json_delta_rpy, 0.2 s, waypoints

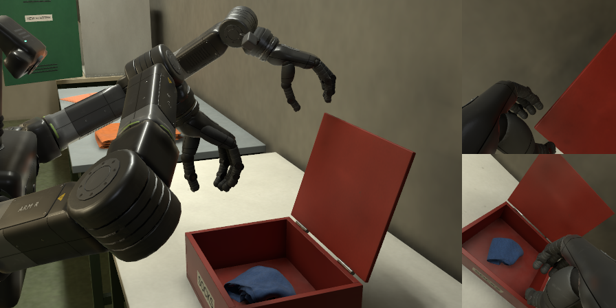R 421 -121 285, -7 -1 -100, 97 23 -7, 31, tips 15 24 124, 21 70 125, 4 70 125, -12 70 122, -28 73 109. L 691 81 374, 28 -8 -95, -91 28 -30, 52, tips 15 -13 124, 21 -80 125, 4 -81 125, -13 -80 122, -28 -83 109. Base. Camera 256 -1005 620, 22 93 -30, 97 -23 -1

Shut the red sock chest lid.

{"right": {"position": {"x": -16.2, "y": -2.5, "z": 16.5}, "rotation": {"roll": -0.6, "pitch": 1.7, "yaw": -7.8}, "thumb": {"thumb_x": 0.1, "thumb_y": -0.3, "thumb_z": 0.1}, "index": {"index_x": 0.0, "index_y": 0.0, "index_z": -0.2}, "middle": {"middle_x": 0.0, "middle_y": 0.2, "middle_z": 0.1}, "ring": {"ring_x": 0.0, "ring_y": 0.8, "ring_z": 0.0}, "little": {"little_x": 0.1, "little_y": 0.3, "little_z": 0.0}}, "left": {"position": {"x": 44.3, "y": -17.3, "z": -4.7}, "rotation": {"roll": -0.7, "pitch": -2.5, "yaw": 2.2}, "grip": 0.54, "thumb": {"thumb_x": 0.1, "thumb_y": -0.1, "thumb_z": 0.0}, "index": {"index_x": 0.0, "index_y": -0.2, "index_z": 0.0}, "ring": {"ring_x": 0.0, "ring_y": -0.2, "ring_z": 0.0}, "little": {"little_x": -0.1, "little_y": 0.6, "little_z": 0.0}}, "base": {"forward": -0.1, "left": 0.7, "turn_left": 0.0}}
